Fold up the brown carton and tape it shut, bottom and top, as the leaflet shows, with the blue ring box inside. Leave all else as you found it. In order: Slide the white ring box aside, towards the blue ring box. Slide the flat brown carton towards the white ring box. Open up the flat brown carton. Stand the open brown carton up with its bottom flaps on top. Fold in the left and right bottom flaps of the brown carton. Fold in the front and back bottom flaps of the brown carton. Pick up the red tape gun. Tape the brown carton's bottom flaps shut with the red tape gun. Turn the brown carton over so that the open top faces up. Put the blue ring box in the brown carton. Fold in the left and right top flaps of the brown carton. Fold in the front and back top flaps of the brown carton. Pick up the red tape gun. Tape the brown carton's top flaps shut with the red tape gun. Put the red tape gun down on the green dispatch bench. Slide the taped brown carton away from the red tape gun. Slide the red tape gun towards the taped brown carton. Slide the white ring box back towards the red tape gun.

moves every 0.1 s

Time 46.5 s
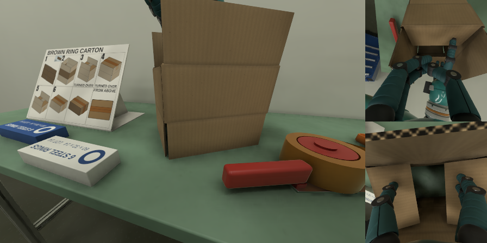C522 R511497339495597523597500523121t500431648i512569648m488571648e582440295 L495478317557581516477497597000t500498640i512503642m488504642e406469277 E492522

R501511502502500500500t500469479i500530482m500530482 L500466480505500502500t500531505i500471504m500467504e500481500
R502511502t500475480m500525482 L508480470507500503500m500471505
R502510503501500499500t500486486i500509493m500516486 L516491460509500503500t500521503i500479503m500480502
R502509502t500492491m500508492 L520502457509500503500i500488501
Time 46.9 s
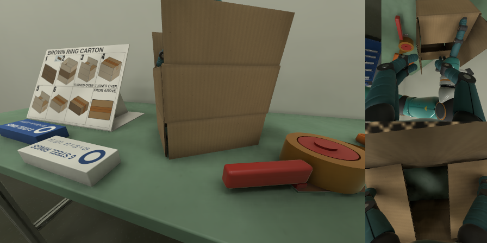C522 R511500340494597525597500523126t500399626i512601630m488604627e582441296 L496466306554581524477487596034t500526645i512476646m488474647e406462277 E492522

L521510460508500503500
L520521469506500502500
Rt500492492m500504496 L519535480i500499500
L512534496501500500500
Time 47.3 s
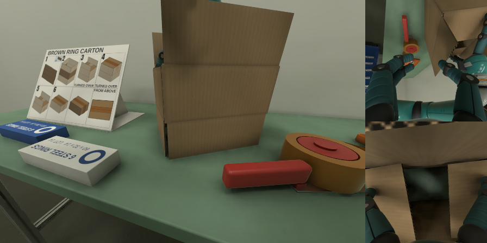C522 R510500340494597526597500523126t500398625i512602629m488605626e582441296 L506475290551579534477475594049t500534646i512467647m488467647e410463279 E492522

Rm500503497 L502518513502501500500
Rm500502498 L496507523503501501500
Rm500501498 L494506526503500501500
Rm500500499 L494509524504500501500
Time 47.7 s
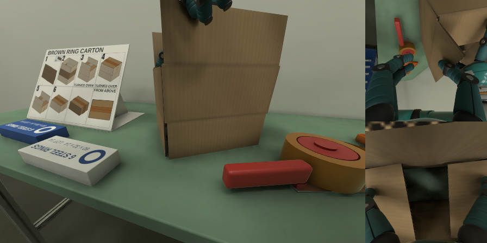C522 R510500340494596526597500523126t500398625i512602629m488605626e582441296 L505480297551578536478471593048t500533646i512467647m488467647e408467279 E492522

Rm500500499 L494514524504500501500
R502508501500500500500m500501498 L495518522504499501500t500505500
R501508500m500501498 L495523520504499502500
Rm500501498 L495526517504499502500t500510502
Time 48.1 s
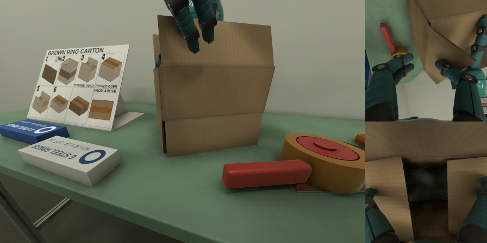C522 R510500341495596527597499524126t500398625i512602629m488603628e582441296 L503486305549576542479464591042t500526643i512467647m488467647e406472277 E492522

L497527513504499501500t500512503
R502496498500501501500 L498525511503499501500t500514503
R503476497503501502500 L498522509t500516503
R502469498504501502500 L499514506t500513502
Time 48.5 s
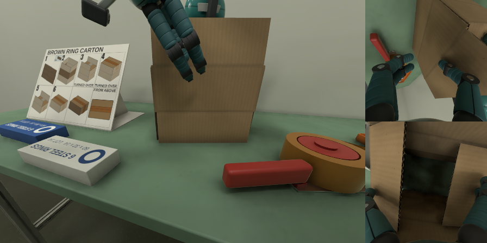C522 R511495340494596528597499523126t500398625i512602629m488600630e583439295 L502496309548575546478459589053t500537646i512467647m488467647e404478275 E492522

R501481499t500497497m500504496 L500505501t500504501
Rt500499499m500504497 Lt500496500
Rt500499500 Lt500493499
Rt500499500m500503498
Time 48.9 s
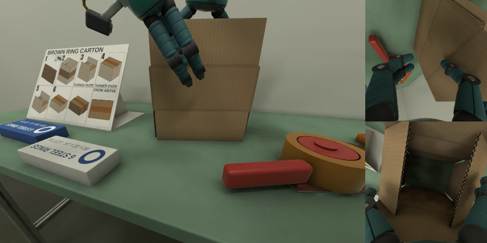C522 R511491340494595530597499523126t500398626i512602629m488601630e584437294 L502497310548575546478459589053t500538646i512467647m488467647e404479275 E492522

Lt500496499
R500497499501500500500t500505504i500495503m500495503
R500479498503499501500t500513510i500487508m500487508e503488494 Lt500499500
R500461498505499502500t500512510m500487509
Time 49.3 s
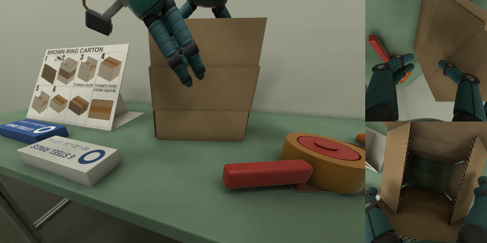C522 R511487340493594532597500523126t500402630i512597632m488597632e584435292 L502497310548575546478459589050t500534645i512467647m488467647e404479275 E492522

R500456500506500502500t500513510i500488507m500488508
R499460506507500502500t500512509i500490507m500490507
R495472519509500502500t500513508i500488508m500486508
R492486531512500503500t500511506i500489507m500488507
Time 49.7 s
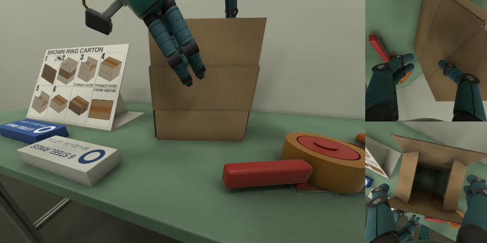C522 R510470343490590543597500523126t500418642i512583641m488583642e584429290 L502497310548575546478459589050t500534646i512467647m488467647e404479275 E492522

R492498537513500503500t500504502i500494503m500494503
R493507537512500503500t500501501i500495503m500496502
R496522529506497502500t500500501i500496502
R500533518499495500500t500502501i500497502m500498501e499514507
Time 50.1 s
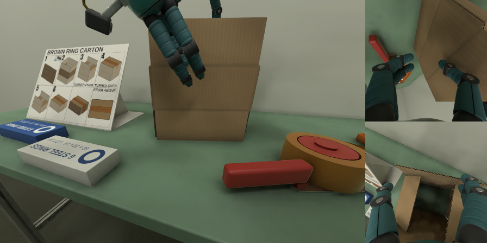C522 R507471357486582555597500524126t500422644i512576645m488575645e582434293 L502497310548575546478459589050t500534646i512467647m488467647e404479275 E492522

R504524499496496498500t500503501i500497501m500498501
R506509480495498498500i500498501m500499501
R508510473493500498500
R508510472491500497500
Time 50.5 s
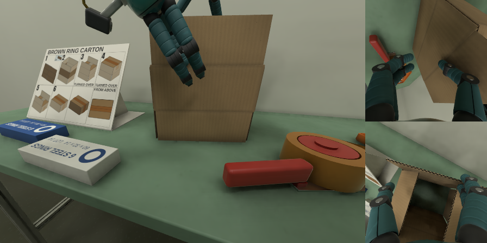C522 R509477354487586550596497529126t500425645i512578645m488574647e584433292 L502497310548575546478459589048t500532645i512467647m488467647e404479276 E492522

R506514473488501496500i500494503
R504518474486503496500i500489505 Lt500506501
R502523477484505497500i500481509 Lt500509502
R501528481483506498500i500473513 Lt500513503
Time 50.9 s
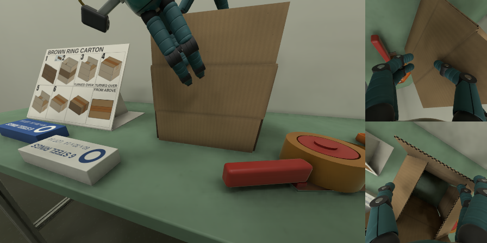C522 R512481345496593537595493529126t500425645i512597633m488574647e582433293 L502496309548574546478459589040t500524643i512467647m488467647e404479276 E492522

R500532486482507501500i500464518 Lt500516503
R500535490483507504500i500454523 Lt500518504
R500537493486506506500i500448526 Lt500521504
R499536494489506509500i500439529 Lt500523504
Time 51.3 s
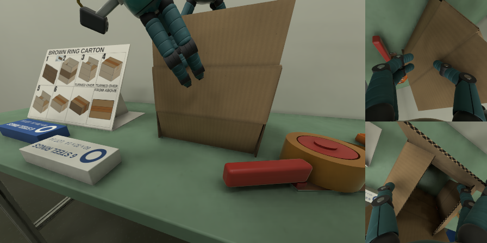C522 R513487342505598521596489527126t500425645i512607624m488574647e577435296 L502497308548575546478459589038t500523643i512467647m488467647e404479276 E492522

R498532494i500432529 Lt500526504
R502502503500500500500t500495497i500432527m500506496 L502501503t500529504
R502501504500500501500t500490494m500510494 L502501504t500531504
Rt500492495i500443518 Lt500528502
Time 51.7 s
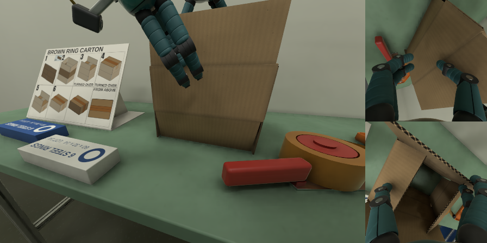C522 R515485344513597522594481529126t500420642i512587638m488578644e573433296 L501497307548575546478459589046t500530645i512467647m488467647e403479275 E492522

R494510495 Lt500526501
Rt500498499m500505497 Lt500527501
Ri500454513m500506497 L501499508500500500500
R494499494i500455513 L490497512
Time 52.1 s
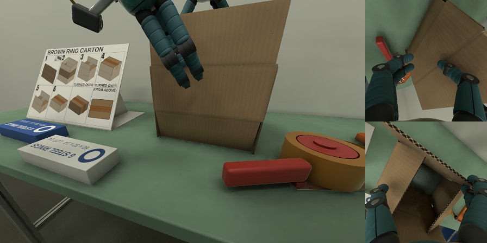C522 R515484344511597522594483528126t500415639i512586639m488580643e574434295 L501497306548575546478460589048t500532645i512467647m488467647e403479275 E492522

R494482494m500507496 L474495517
R493467495t500501500i500457512m500510495 L466492519t500524500
R495461496i500464509m500516492 L464492516t500516499
R499459498i500473506m500524489 L462493513t500505499
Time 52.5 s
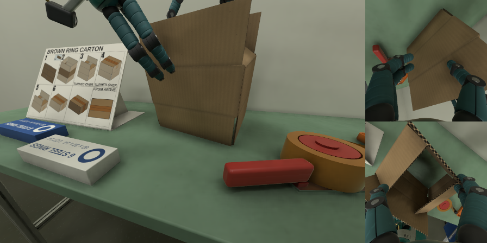C522 R514472342507598520596487527126t500416639i512568647m488567647e572429293 L488494312548575546478459589069t500554646i512467647m488467647e392478268 E492522

R500459499500500501500i500479505m500527487 L463494513t500497500
R500471499i500482505m500529485 L473496510t500492501
R500489499i500484504m500530483 Lt500489501
Ri500495501m500520486 Lt500485500
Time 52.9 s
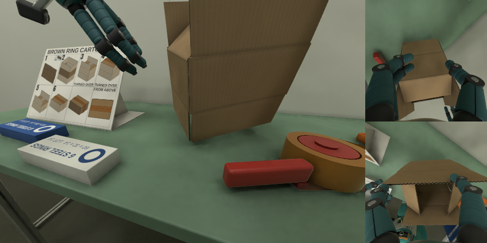C522 R513460342506598520596488527126t500416639i512555651m488593636e570424291 L477492316548575546478459589063t500547647i512467647m488467647e385477261 E492522

R501501501i500521493m500496502 L501501500t500487499
Ri500527491m500488508
Ri500524491m500487508
Rm500492505 L499502500
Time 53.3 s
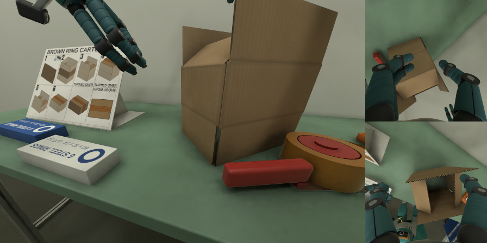C522 R513459342506598520596488527126t500415639i512578644m488588638e569424291 L477492316548575546478459589051t500535646i512467647m488467647e385477261 E492522

R499502501i500506497
hold
hold
hold
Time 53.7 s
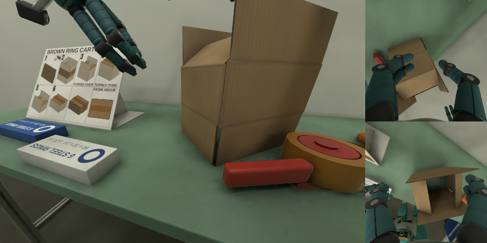C522 R513460342507598520596488527126t500416639i512583641m488584640e569424291 L476493316548575546478459589050t500535646i512467647m488467647e385477261 E492522

R525501500496507505500t500503502i500495503m500495503 L505505497499500499500t500504500i500495500m500495500
R551500501492514510500t500509506i500489506m500489506e545506493 L509508495
R563500502491516512500t500509506i500489505m500489506e551507489 L513509495500500499500t500504500
R562500501491516512500t500510504i500490503m500490504 L513508495500499499500
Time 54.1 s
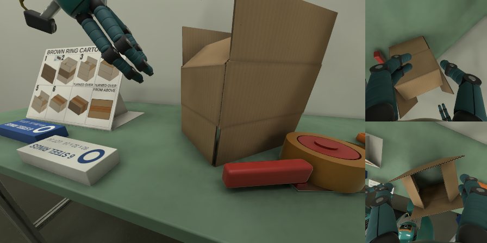C522 R534460342495599509600504508126t500423645i512573646m488574646e584427288 L480496314549574546477460589058t500538646i512463647m488463647e386479262 E492522

R559501501491516512500t500509501i500489501m500490501 L511509494499499499500
R559502502491516512500t500507500i500487500m500487500 L510508494499500499500m500499500
R560506504489518513500t500504500i500488500m500489500 L510508495499500499500
R559510506488520514500t500507500i500488500m500488500 L511508496
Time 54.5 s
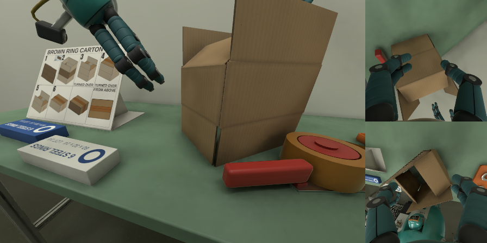C522 R560461343477597498595522479110t500432645i512559647m488560647e602432283 L485499312549574545476462589059t500539646i512462647m488462647e389482264 E492522

R558515507488521515500t500509500i500488500m500488500 L510508497500500499500
R555519507489521515500t500510500i500488500m500488500 L510508497499500498500
R545526506489520514500t500509500i500488500m500488500 L510508497
R531535504489520514500t500509500i500489500m500488500e517518492 L511507497e506503504
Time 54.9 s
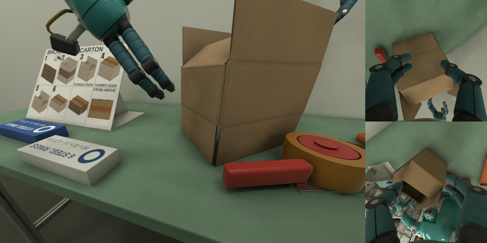C522 R581471345454588493577536447084t500444646i512544647m488546647e612441279 L490503310551574544475463590059t500539646i512462647m488462647e392485266 E492522

R515546502490519513500t500509500i500495500m500495500 L512507499500500499500e507502505
R504554500490518512500t500509500i500495500m500495500 L512508502
R496557498490517513500t500510500m500497500 L512509503
R492555497491517512500t500510500 L513508504
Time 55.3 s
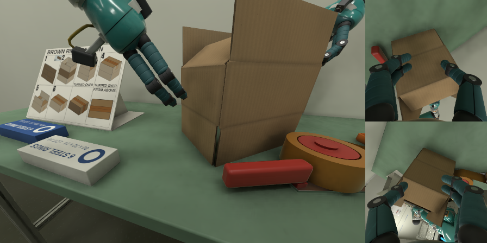C522 R581494345436577495551538423067t500455646i512539647m488540647e620451274 L495506311551573545475463590060t500539646i512462647m488462647e395486268 E492522

R485555493494511507500t500502500i500496500m500496500 L513508503
R479550491498504503500t500513498i500488498m500487498 L512507502
R485530494t500503500i500498500m500498500 L507504502
R495510498i500503500m500503500e500499500
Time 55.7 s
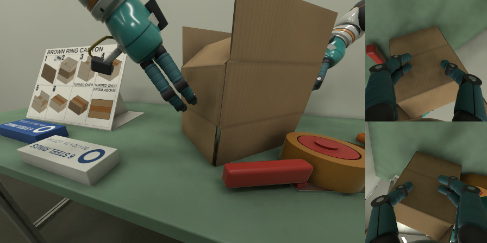C522 R575511342432573497544537418050t500464645i512531646m488532646e624457270 L499508312551573544475463590060t500539646i512462647m488462647e400489271 E492522

Ri500507501 L500500500
R500500500
R499501499500501500500 L501501500
R495501494500502500500 L505500504500502500500
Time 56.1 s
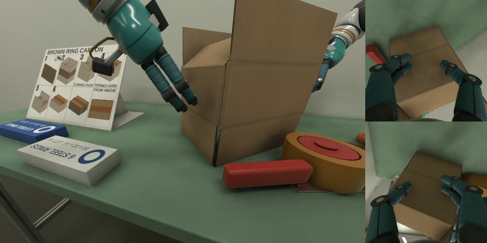C522 R574511341432573498543537418059t500461646i512538647m488538646e624456270 L500509312552573544475463590060t500539646i512462647m488462647e400489270 E492522

R491500488500504500500 L509500508500504500500
R489500485500505500500 L511500509500505500500
R490500486500505500500 L511500508500505500500
R494500492 L507500505
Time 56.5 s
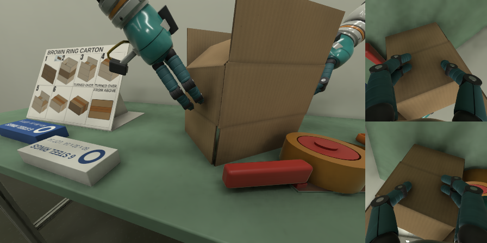C522 R571511336433574503538537415060t500461646i512538647m488539646e628454264 L504509316554574540482463591060t500539646i512462647m488462646e403488273 E492522

R494500496499501501500
Rm500499501
Rt500499500 L504500501500500499500
hold
Lm500501501
R492499499m500498502 L504499501t500501500
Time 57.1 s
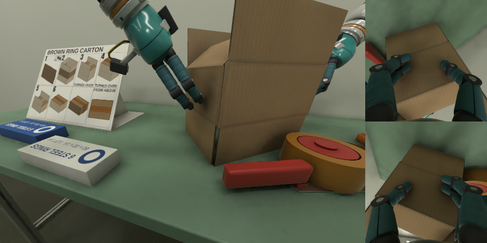C522 R571511336433574503538537415060t500461646i512538647m488539646e629453263 L504509316554574540483463591060t500539645i512462647m488461646e403488273 E492522

R487495498 L502495502501500499500
R480491497500501502500t500498500 L498490503501501499500
R471491496500503502500 L489491505500502499500m500502501
R463495495499503502500m500497501 L480495507500502498500
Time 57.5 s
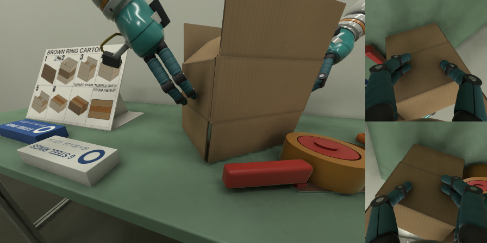C522 R569509336433574504537538415060t500462645i512538647m488539647e629452262 L501506316554575539485463592059t500538645i512462647m488461646e400486271 E492522

R459498495499503502500 L476498508500503497500t500502501
R458499495499504502500m500497501 L475499508501503497500t500503501m500503501
R458500494499504502500t500498500 L475499507501503498500m500504501
R460502494500503502500 L478500506500503498500
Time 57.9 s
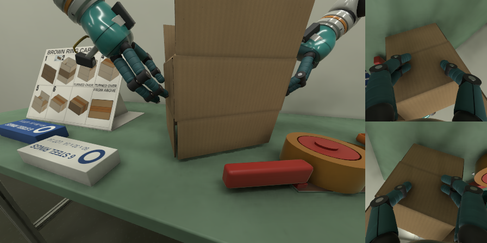C522 R554509334434575508531537412060t500461645i512538647m488539647e627452265 L485506320556575535491463592059t500538646i512462647m488461646e390485264 E492522

R468505495500502502500m500497500 L486505505t500503500m500504501
R479508497499502502500 L492509503t500504500
R502507501 L483506498500500498500m500504501
R522503505500500502500 L472501495m500504501
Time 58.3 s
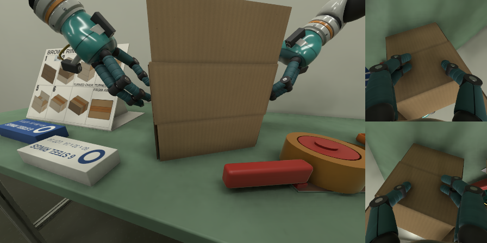C522 R549511334434574509529537412060t500460645i512538647m488537647e626453266 L477508320559574534493463593061t500541646i512462647m488463647e384486258 E492522

R523500505t500501500m500501500 L475501495t500499500m500501500
R509500502 Lt500498500m500498499
R502501501
hold
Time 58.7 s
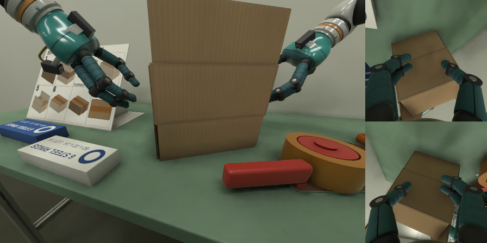C522 R555511335433574509528537412060t500460645i512538647m488537647e628453265 L470508319559574534492463593060t500540646i512462647m488463647e380486253 E492522

Rm500501500
hold
R501499500
R501499500 L500499500
hold
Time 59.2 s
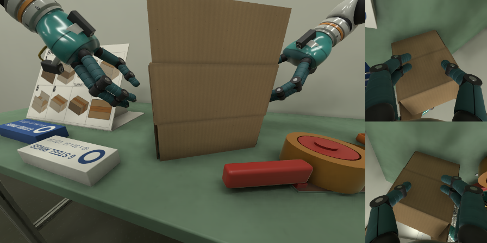C522 R555511335433574510528537412060t500460645i512538647m488538647e628453264 L470508319559574534492463593060t500540646i512462647m488462646e380486253 E492522

hold
hold
R503477500505493498500t500492500i500509500m500509500e500491498 L501492497498499499500t500495500i500505500m500505500
R506454500510486495500t500484500i500517500m500517500e498486495 L501484495496498498500
R507445499513483494500t500479500i500524500m500524500e498485497 L500481494495498498500t500495500i500505500m500505500e499487503
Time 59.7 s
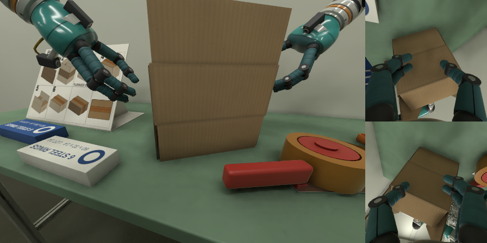C522 R556501335434575509538543418074t500454646i512545647m488545647e627450263 L471504318559574533490466593054t500537646i512465647m488465647e380484254 E492522

R507449499512482494500t500473500i500522500m500522500e496489501 L501483494495499499500t500495500i500505500m500505500
R506446501512482495500i500517500m500518500e494488503 L501480495495499499500t500495500i500505500m500505500
R503451501512483495500i500513499m500513499 L501483495494498498500t500495500i500505500m500505500
R495459501513481494500t500495499 L501483496495498498500t500495500i500505500m500505500
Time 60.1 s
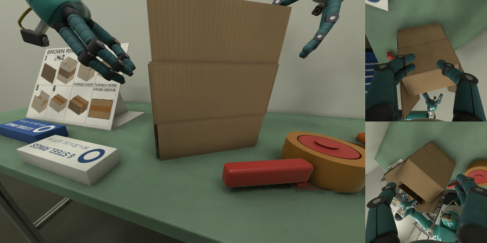C522 R559480335438578506559551438123t500428646i512568647m488569647e625444265 L471497316560575529488473595045t500532646i512470647m488470647e380479256 E492522

R485471502515479493500 L500483496495498498500t500495500i500505500m500505500
R476482505516477492500t500498500 L501482496494498498500t500495500i500505500m500505500
R471490506517476492500 L501482496493498497500t500495500i500505500m500505500
R467493506518475492500 L502481496492498497500t500495500i500505500m500505500
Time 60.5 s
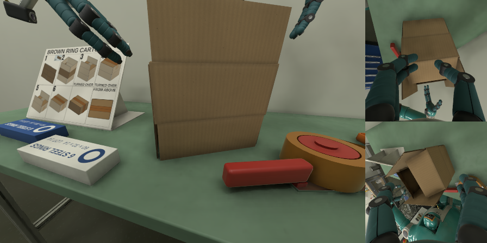C522 R550469337446584506582554479126t500424645i512574646m488574646e618442273 L471489313562575524483483597032t500525646i512476647m488476647e381475257 E492522

R465495506518475492500 L502480496491497497500t500495500i500505500m500505500
R464495506518475492500e478492518 L502478496490496496500t500495500i500505500m500505500
R467496505517477493500 L501480497490496496500t500495500i500505500m500505500
R480497503511486496500 L501488498494498498500t500495500i500505500m500505500
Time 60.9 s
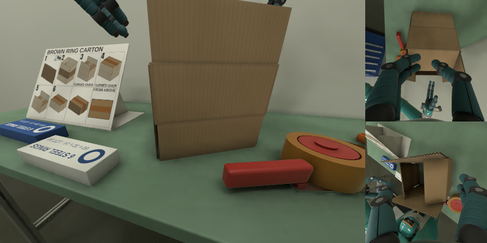C522 R535467340454588510587543525126t500424645i512574646m488574646e609439281 L472480312565574516478498597020t500519646i512482647m488482647e383471260 E492522

R494500501 L501497499t500495500i500505500m500505500
R500499500500500500500 Lt500495500i500505500m500505500
Lt500495500i500506500m500505500
R500500500 L499500500t500495500i500506500m500505500
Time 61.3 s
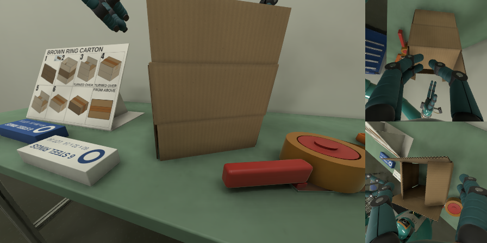C522 R533466340454588510586541530126t500424645i512574646m488574646e607439282 L473479311565574515477500597008t500513646i512488647m488488647e383471260 E492522

Lt500495500i500506500m500505500
Lt500495500i500506500m500505500
R501501500 Lt500495500m500505500
Lt500496498i500504498m500503498
